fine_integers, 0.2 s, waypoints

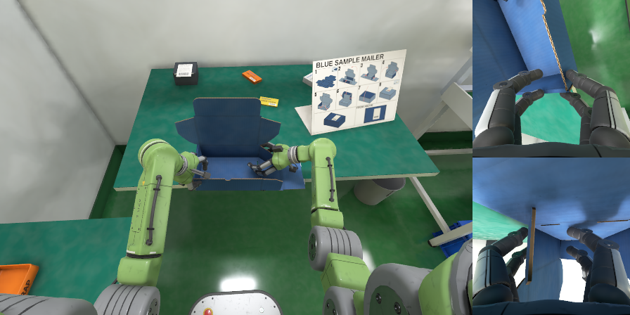R 603 -107 31, 33 75 -57, -93 36 -6, 59, tips 19 -43 147, 18 33 145, -18 34 146, -18 -41 146. L 521 107 86, 41 -21 -89, -79 40 -46, 35, tips 19 30 147, 18 -21 146, -18 -20 144, -18 23 147. Base. Camera 101 -4 717, 60 -3 -80, -5 -100 0
60348,-10738,3123,-12949,18347,6003,5939,1866,-4286,14655,1842,3253,14489,-1842,3414,14637,-1842,-4119,14645,52144,10680,8638,-14799,24102,-5916,3539,1898,3022,14652,1842,-2118,14607,-1842,-1970,14405,-1842,2324,14653,0,0,0

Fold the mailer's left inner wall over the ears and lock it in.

59905,-10535,1906,-13043,18450,6074,6525,1866,-3985,14657,1842,4092,14686,-1842,3798,14635,-1842,-3897,14646,51970,10387,6579,-14863,24408,-5777,3289,1870,2747,14624,1842,-2130,14602,-1842,-2158,14651,-1842,2303,14584,-1,-1,1
